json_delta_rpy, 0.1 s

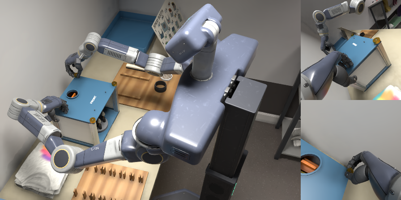R 705 -134 1013, 0 0 -100, 98 19 0, 12, tips 20 33 124, 24 58 124, 5 63 126, -9 40 58, -21 40 53. L 600 104 1006, 0 -22 -97, 7 97 -22, 35, tips 15 -22 124, 21 -72 125, 4 -72 125, -12 -72 121, -27 -73 109. Base. Camera -188 720 2055, 34 -61 -72, -88 -48 0

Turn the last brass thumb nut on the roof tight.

{"right": {"rotation": {"roll": 0.0, "pitch": -0.1, "yaw": -7.5}, "grip": 0.00, "thumb": {"thumb_x": -0.6, "thumb_y": -2.2, "thumb_z": 0.7}, "index": {"index_x": 0.2, "index_y": 1.3, "index_z": 0.3}, "ring": {"ring_x": -0.5, "ring_y": 0.8, "ring_z": -1.0}}, "left": {"middle": {"middle_x": 1.4, "middle_y": 0.5, "middle_z": -0.1}}}
